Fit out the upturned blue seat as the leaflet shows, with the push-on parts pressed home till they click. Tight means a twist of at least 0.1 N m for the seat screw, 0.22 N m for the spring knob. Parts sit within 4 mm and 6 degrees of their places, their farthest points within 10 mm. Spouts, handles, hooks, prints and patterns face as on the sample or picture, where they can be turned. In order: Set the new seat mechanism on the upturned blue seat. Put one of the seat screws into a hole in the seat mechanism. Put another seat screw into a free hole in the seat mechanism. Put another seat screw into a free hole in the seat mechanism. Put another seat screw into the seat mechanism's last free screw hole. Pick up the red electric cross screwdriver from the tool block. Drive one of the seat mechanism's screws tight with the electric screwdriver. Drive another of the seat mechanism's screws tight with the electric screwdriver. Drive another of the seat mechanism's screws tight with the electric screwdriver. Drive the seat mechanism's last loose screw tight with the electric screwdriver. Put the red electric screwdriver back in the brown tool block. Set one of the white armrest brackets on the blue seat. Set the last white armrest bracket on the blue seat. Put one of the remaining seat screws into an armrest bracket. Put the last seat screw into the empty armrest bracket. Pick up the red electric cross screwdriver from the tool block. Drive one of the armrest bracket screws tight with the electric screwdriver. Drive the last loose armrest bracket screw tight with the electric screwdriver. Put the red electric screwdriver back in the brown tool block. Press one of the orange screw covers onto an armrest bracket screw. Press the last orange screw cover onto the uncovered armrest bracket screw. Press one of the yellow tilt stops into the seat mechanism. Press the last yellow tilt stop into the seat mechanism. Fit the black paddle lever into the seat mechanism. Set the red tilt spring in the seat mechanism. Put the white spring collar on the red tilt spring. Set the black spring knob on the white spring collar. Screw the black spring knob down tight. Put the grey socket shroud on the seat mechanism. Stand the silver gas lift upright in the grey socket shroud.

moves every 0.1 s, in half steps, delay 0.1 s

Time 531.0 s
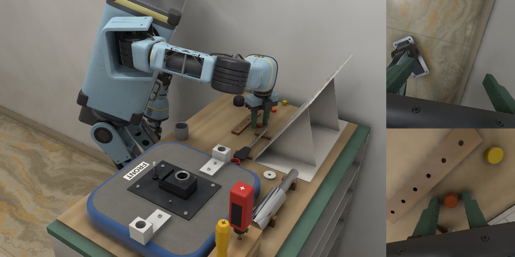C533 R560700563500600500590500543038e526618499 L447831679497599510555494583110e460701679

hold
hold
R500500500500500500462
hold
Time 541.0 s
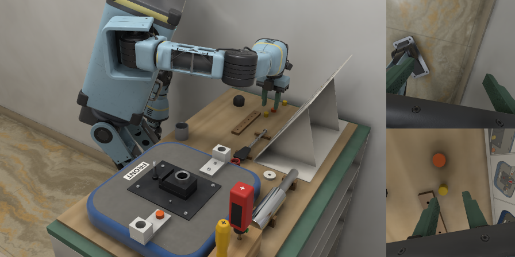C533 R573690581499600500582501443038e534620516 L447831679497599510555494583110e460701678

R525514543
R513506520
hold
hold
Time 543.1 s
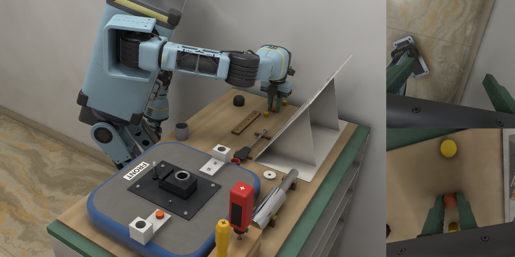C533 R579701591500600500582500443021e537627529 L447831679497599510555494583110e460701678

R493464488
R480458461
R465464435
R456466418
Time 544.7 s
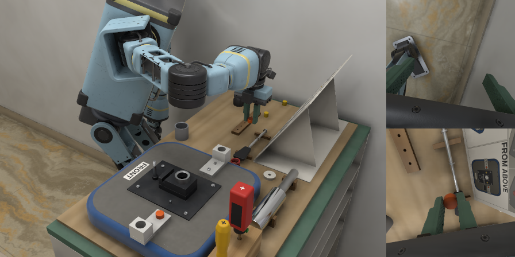C533 R545674527500600500583500444021e496613472 L447831679497599510555494583110e460700678

R452470410
R450474410
R448482409
R445494413
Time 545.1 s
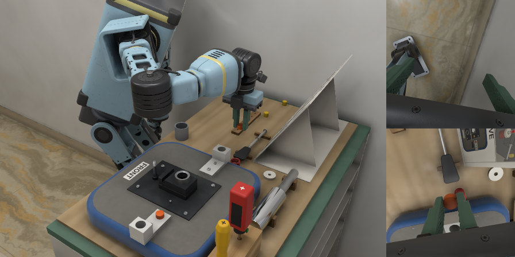C533 R535668508500600500583500444020e475614463 L447831679497599510555494583110e460700678

R440506415
R436520420
R434532426
R437540431e412522509
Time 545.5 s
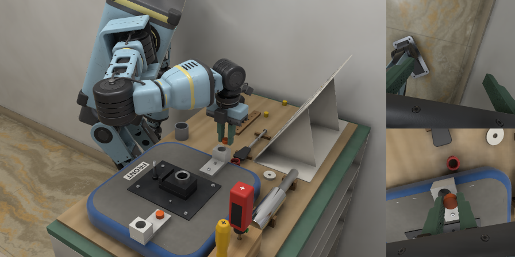C533 R522671490500600500583500444020e453618461 L447831679497599510555494583110e460700678

R442540441e425522513 Le501500502
R463538462e453514511
R483534480498500501500
R493524494
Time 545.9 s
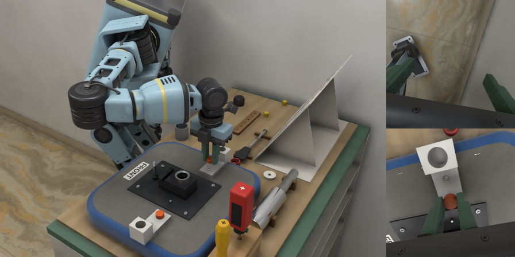C533 R512679480500600500583500444020e437622463 L447831679497599510555494583110e460701678

hold
R500500500
hold
R500500500
R500504500502500499500
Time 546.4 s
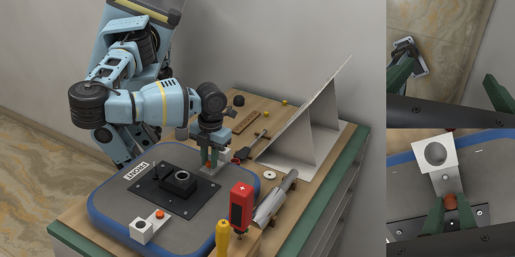C533 R511681479499600499583500444020e436622463 L447831679497599510555494583110e460701679

R499508498504500499500
R499512498
R498516499
R500518500
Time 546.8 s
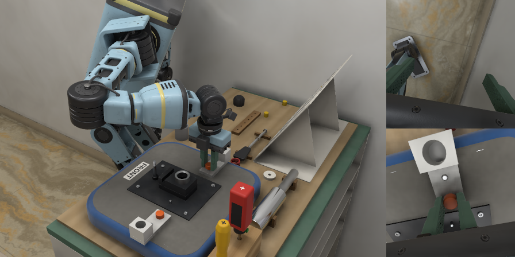C533 R511683479500600501583501444020e436622463 L447831679497599510555494583110e460701679

R500520500
R500522500
R500528500
hold
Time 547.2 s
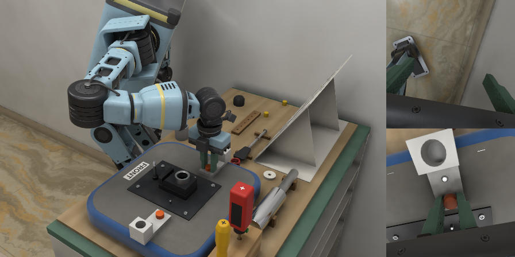C533 R511685479500600501582500443021e436621463 L447831679497599510555494583110e460700678

R500526500
hold
hold
R500516500
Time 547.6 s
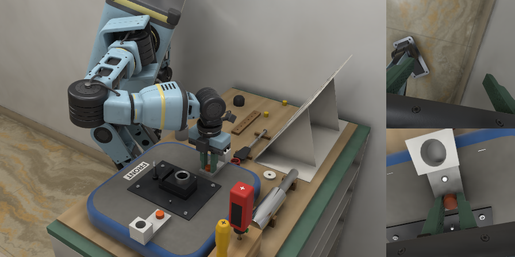C533 R511685479500600501582500443020e436621463 L447831679497599510555494583110e460701678

R500506500
R500502500
R500500500500500500510
hold
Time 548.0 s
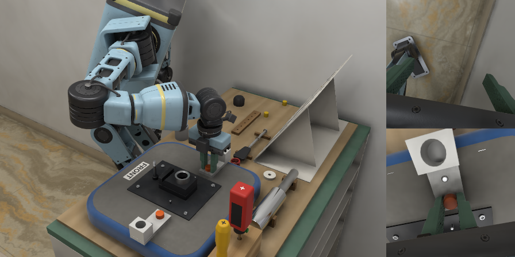C533 R511685479500600501583501443025e436621463 L447831679497599510555494583110e460701679

hold
hold
R500496500
R502478501
R507460506500502500500
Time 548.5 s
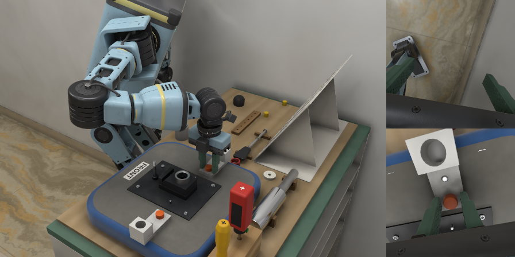C533 R511684479500600501582501443030e436621463 L447831679497599510555494583110e460701679

R524446526500508500500
R542444548500516500503
R561458568500522500500
R570476579500526500500
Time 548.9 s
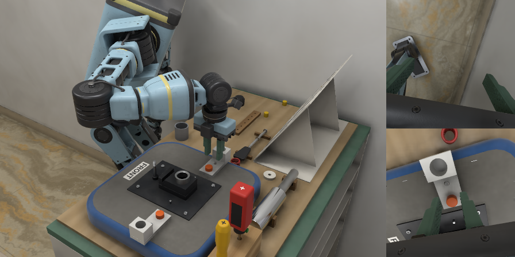C533 R517673486500600501578501437033e447619461 L447831679497599510555494583110e460701679

R570488588502528501500
R567496591502528501500
R562508594500528500500e611478512
R557516596500530500500e608478522 Le499500498
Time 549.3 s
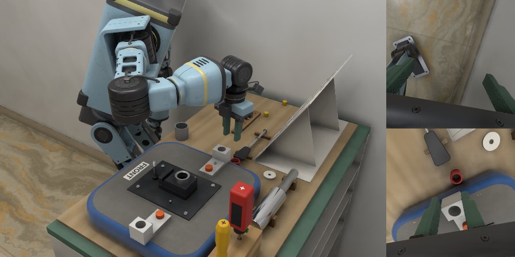C533 R530670502499600501565501424033e465616461 L447831679497599510555494583110e460701679

R553520597501530498500e606484529
R550528598502528501500e604494535
R548528598502528499500e601496545
R548530598501528498500
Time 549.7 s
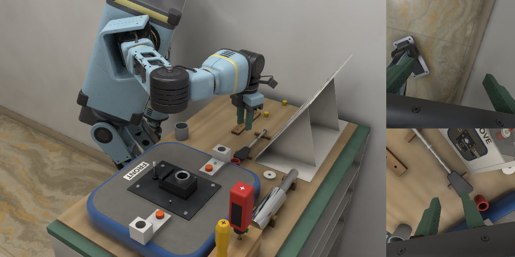C533 R543676526499600501545501411033e494613470 L447831679497599510555494583110e460701679

R548528598500528500500
R548528600500528500500
R548528600501528498500
R548530598501528498500e579510578
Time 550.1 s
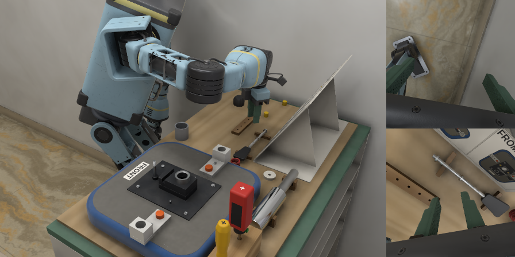C533 R552681545499600500528501404033e510614481 L447831679497599510555494583110e460701678

R549528596502528501500e573510584
R546526597502526501500
R545526593500526500500
R541526585501524498500
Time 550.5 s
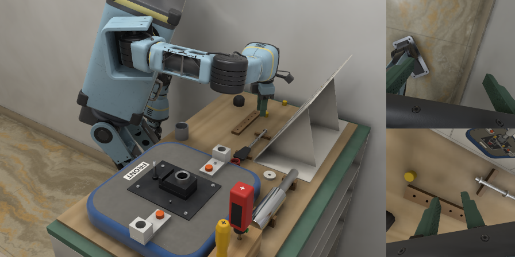C533 R563688568499600501505501400033e529618504 L447831679497599510555494583110e460701678

R533520566501518498500
R520514544500512500500
R510506522500506500500
hold
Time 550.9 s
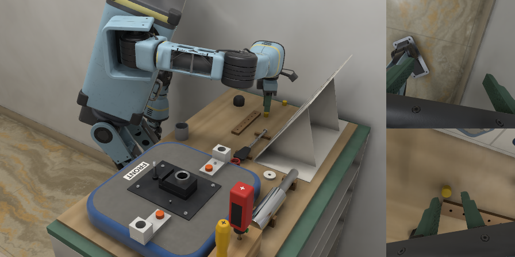C533 R569692581499600500493500400033e534621515 L447831679497599510555494583110e460701678

hold
hold
R500516500
R500532500
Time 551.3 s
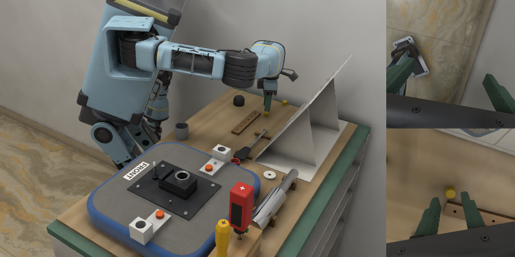C533 R569692581499600500493500400033e534621515 L447831679497599510555494583110e460700678

R498540499
R501534498
R500522500
R500510500
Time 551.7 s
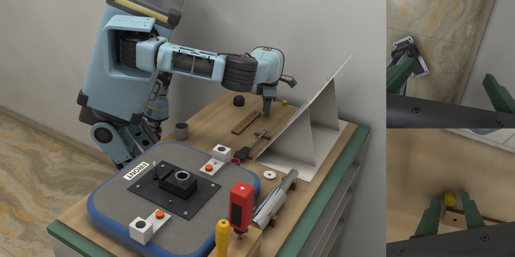C533 R569700581499600500493500400033e534625516 L447831679497599510555494583110e460701678

hold
hold
R500500500500500500466
hold
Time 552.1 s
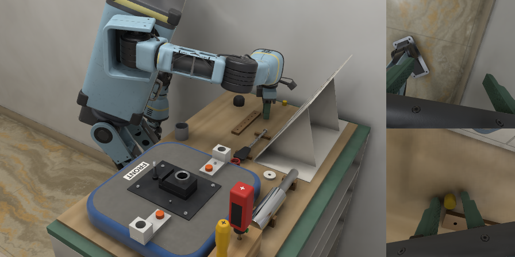C533 R569700581499600500493500400033e533626516 L447831679497599510555494583110e460701678

hold
hold
hold
hold
R499480496
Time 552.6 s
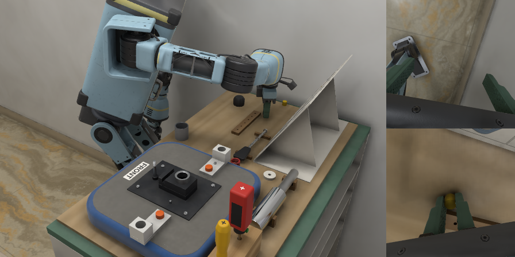C533 R569700581499600500493500400016e533626516 L447831679497599510555494583110e460701678

R493464488500498500500
R480458461501492498500e484468456
R466466431500486500500e469468430
R459468413500482500500
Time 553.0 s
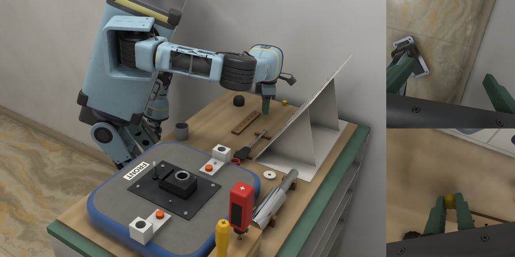C533 R566693575500600500497500400016e532622511 L447831679497599510555494583110e460701679

R457470408499482502500
R455472407499482502500
R455470407499480502500
R455470407499480502500
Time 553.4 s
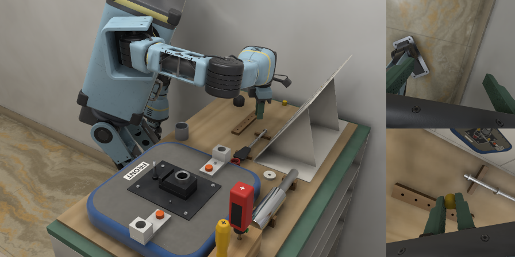C533 R557687556500600501510501401016e521617492 L447831679497599510555494583110e460701678

R455472407500482500500
R455472407500482500500e417484436
R455472405498480501500
R455470407498480501500
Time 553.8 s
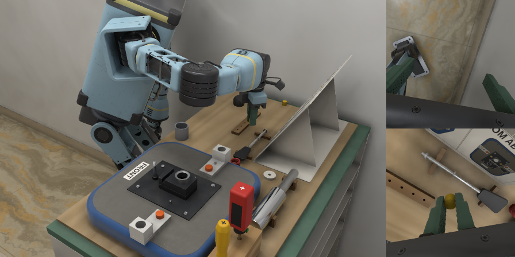C533 R547680535500600501525501403016e503614476 L447831679497599510555494583110e460701678

R455472407499482502500
R451474406499482502500
R448476407500480500500
R448478409500480500500
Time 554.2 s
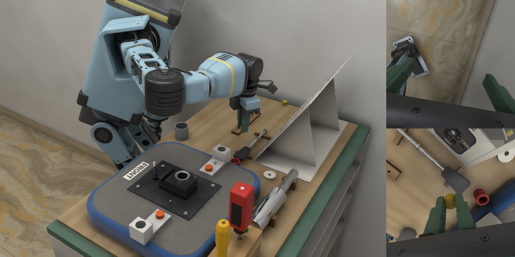C533 R536674513499600501540501408016e476615464 L447831679497599510555494583110e460701678

R445480411498480501500
R443482412498480501500
R441484411499480502500
R438486413499482502500
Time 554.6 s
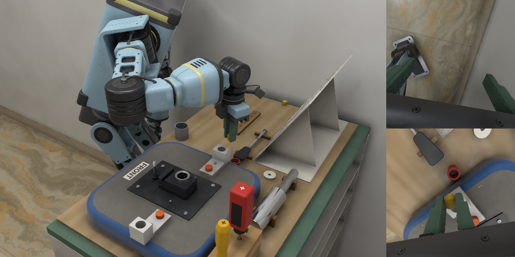C533 R525670496499600501552501415016e460617461 L447831679497599510555494583110e460701679

R436488414500482500500e407522510
R434492414500480500500e412526516 Le499500498
R433494415499480502500e420526518
R431494417498480501500e427520522
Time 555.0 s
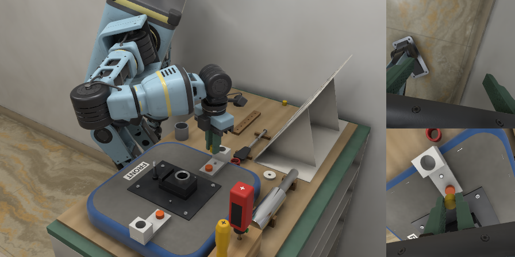C533 R510668475499600501565502424016e435623464 L447831679497599510555494583110e460701678

R430496419498480501500e431518523
R430496421499480502500e436504525
R430496419499482502500e443492525
R430502419499482502500e447494524
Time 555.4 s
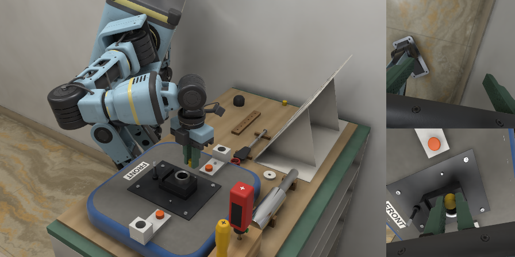C533 R495667457499600501575502434016e420624469 L447831679497599510555494583110e460701678

R433514424500482500500e456502522
R447540438500484500500e467506519
R463564456498488501500e477508514
R482562478
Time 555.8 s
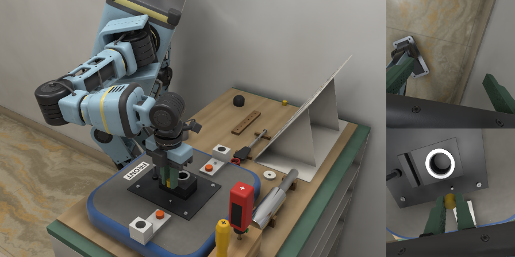C533 R484673445499600501582502442016e414625472 L447831679497599510555494583110e460700678

R494546492
R500524500
hold
hold
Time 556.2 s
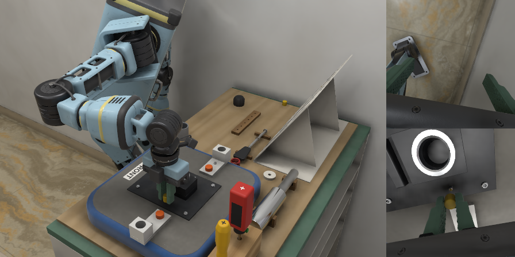C533 R483681443498600500582501443016e412625473 L447831679497599510555494583110e461701679

R500500500
R502500501
R507502504501500498500
R512504510
R512504510
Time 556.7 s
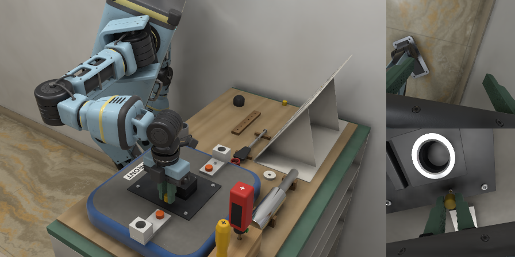C533 R484681443499600500582501443016e413625473 L447831679497599510555494583110e461701679

R508504507
R503508503
R500512500
R500516500
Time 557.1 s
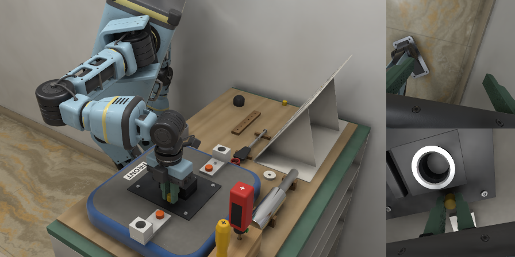C533 R485683445499600500582501443016e413625473 L447831679497599510555494583110e461701679

R500518500e500508500
R500516500
R500516500
R500522500502500501500
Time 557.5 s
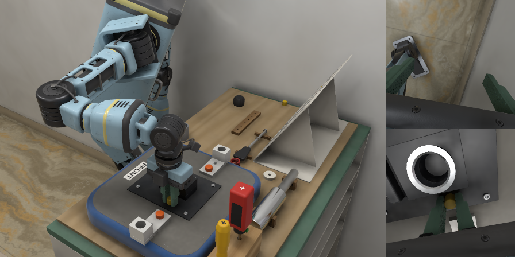C533 R485685445500600500582500443016e413626473 L447831679497599510555494583110e460700678

R500528500
hold
hold
R500514500
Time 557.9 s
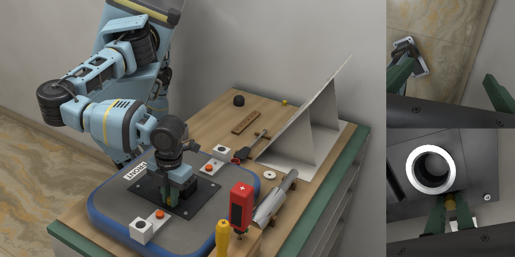C533 R485686445499600500582501443016e414626472 L447831679497599510555494583110e460700678

R500506500
R500502500
R500500500501500498510
R500498500
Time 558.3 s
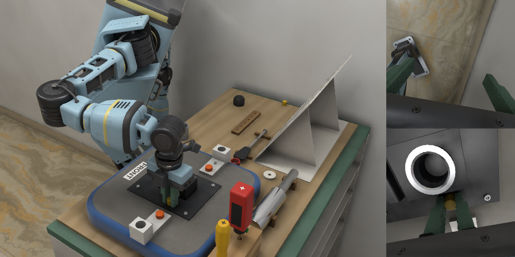C533 R485686445499600501582501443023e414626473 L447831679497599510555494583110e460701678

hold
hold
R500498500
R500480500
R501460502e500502500
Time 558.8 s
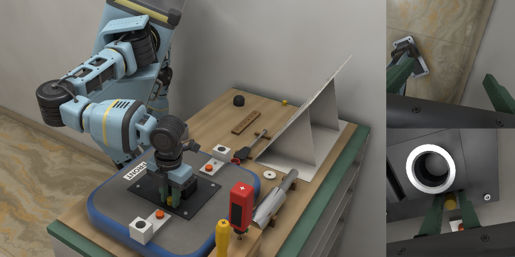C533 R485685445499600501582501443026e413626473 L447831679497599510555494583110e460701678

R508434509e502500499
R519418520501500498500e511496493
R537426544503500497500e522494488 Le501500502
R554448564507500496508e532494482
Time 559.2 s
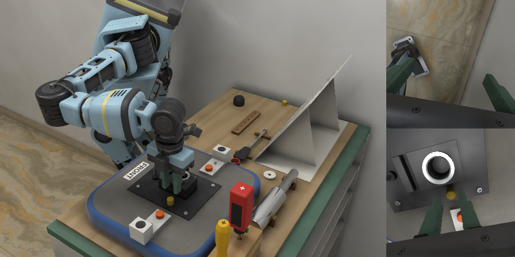C533 R487672447500600501582500443026e414625472 L447831679497599510555493583110e460700678

R565476576507500496500e540496478
R570498581507500496500e544496480
R571512584508500494500e546494478
R571518584508500494500e550492479
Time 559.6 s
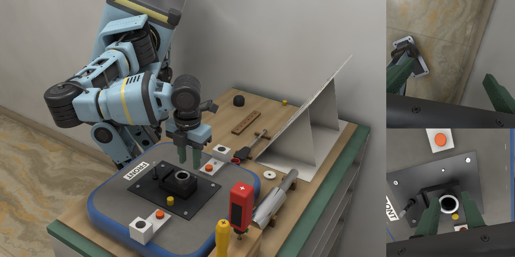C533 R501666465503600506582501443034e425624467 L447831679497599510555494583110e460701678

R571516584508500494500e556490479
R569516585508500494500e562488481
R569516585508500494500e566488482
R567516585508500494500
